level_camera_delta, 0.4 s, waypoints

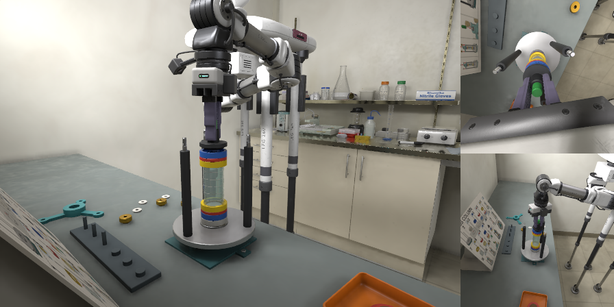R -34 70 531, -1 100 0, 21 1 98, 23. Base. Camera 302, 0 20 98, 100 0 0

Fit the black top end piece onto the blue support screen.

R500508500500500500491
